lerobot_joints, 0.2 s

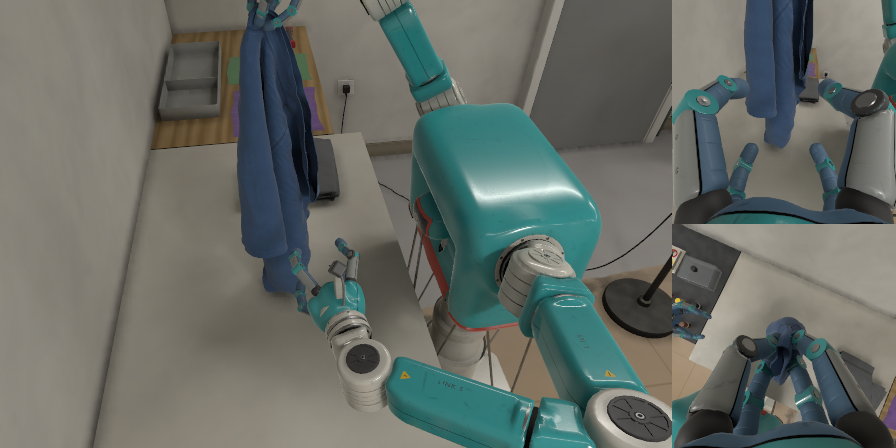R joints 151 36 -81 42 -62 100 -21, 443 -52 639, 53 25 -81, -22 -88 -42, 0, tips 0 -9 124, 9 0 125, 0 5 127, -10 0 124. L joints 105 103 -101 122 15 45 -141, 390 212 352, 15 -98 -12, -67 -19 72, 82, tips 0 47 123, 48 0 123, 0 -48 123, -48 0 123. Torso joints 362. Base. Camera 444 737 946, -11 -72 -69, -99 15 0
{"right_j1.pos": 150.7, "right_j2.pos": 36.0, "right_j3.pos": -81.2, "right_j4.pos": 42.2, "right_j5.pos": -62.3, "right_j6.pos": 100.4, "right_j7.pos": -21.0, "right_grip.pos": 0, "right_thumb_x.pos": 0.0, "right_thumb_y.pos": -8.5, "right_thumb_z.pos": 123.9, "right_index_x.pos": 8.5, "right_index_y.pos": 0.0, "right_index_z.pos": 125.1, "right_middle_x.pos": 0.0, "right_middle_y.pos": 4.9, "right_middle_z.pos": 126.6, "right_ring_x.pos": -10.2, "right_ring_y.pos": 0.0, "right_ring_z.pos": 123.9, "left_j1.pos": 105.3, "left_j2.pos": 102.7, "left_j3.pos": -100.8, "left_j4.pos": 121.8, "left_j5.pos": 15.4, "left_j6.pos": 45.0, "left_j7.pos": -140.9, "left_grip.pos": 65, "left_thumb_x.pos": 0.0, "left_thumb_y.pos": 47.3, "left_thumb_z.pos": 123.5, "left_index_x.pos": 47.7, "left_index_y.pos": 0.0, "left_index_z.pos": 122.9, "left_middle_x.pos": 0.0, "left_middle_y.pos": -47.7, "left_middle_z.pos": 123.4, "left_ring_x.pos": -47.5, "left_ring_y.pos": 0.0, "left_ring_z.pos": 123.2, "t1.pos": 362.1, "forward.pos": 0.0, "left.pos": 0.0, "turn_left.pos": 0.0}

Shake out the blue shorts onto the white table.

{"right_j1.pos": 150.8, "right_j2.pos": 36.0, "right_j3.pos": -81.2, "right_j4.pos": 42.1, "right_j5.pos": -62.3, "right_j6.pos": 100.5, "right_j7.pos": -21.1, "right_grip.pos": 0, "right_thumb_x.pos": 0.0, "right_thumb_y.pos": 22.3, "right_thumb_z.pos": 99.5, "right_index_x.pos": -34.4, "right_index_y.pos": 0.0, "right_index_z.pos": 82.6, "right_middle_x.pos": 0.0, "right_middle_y.pos": -39.8, "right_middle_z.pos": 81.3, "right_ring_x.pos": 28.5, "right_ring_y.pos": 0.0, "right_ring_z.pos": 87.0, "left_j1.pos": 105.3, "left_j2.pos": 102.7, "left_j3.pos": -100.8, "left_j4.pos": 121.9, "left_j5.pos": 15.4, "left_j6.pos": 45.0, "left_j7.pos": -140.9, "left_grip.pos": 65, "left_thumb_x.pos": 0.0, "left_thumb_y.pos": 47.4, "left_thumb_z.pos": 123.5, "left_index_x.pos": 47.2, "left_index_y.pos": 0.0, "left_index_z.pos": 123.6, "left_middle_x.pos": 0.0, "left_middle_y.pos": -47.6, "left_middle_z.pos": 123.4, "left_ring_x.pos": -47.5, "left_ring_y.pos": 0.0, "left_ring_z.pos": 123.2, "t1.pos": 362.2, "forward.pos": 0.0, "left.pos": 0.0, "turn_left.pos": 0.0}
